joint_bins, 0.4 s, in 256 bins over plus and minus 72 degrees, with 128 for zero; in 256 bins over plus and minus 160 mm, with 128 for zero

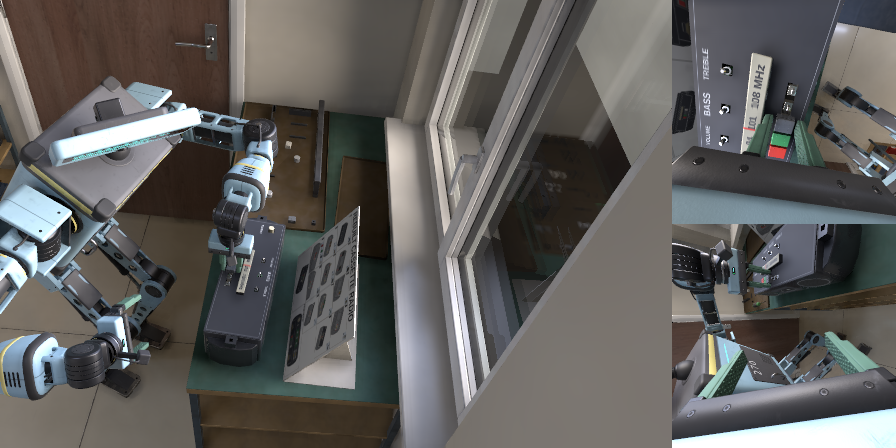R joints 107 89 -66 110 149 -80 -3, 394 -327 232, -5 85 -52, 37 -47 -80, 108. L joints 129 10 -89 93 -82 91 8, 472 -24 134, 0 0 -100, -96 -26 0, 31. Torso joints 335. Base. Camera 939 -900 1461, -15 65 -75, 92 36 13

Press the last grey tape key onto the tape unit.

128 128 128 128 128 128 128 251 134 133 134 128 135 135 125 80 128 128 128 128
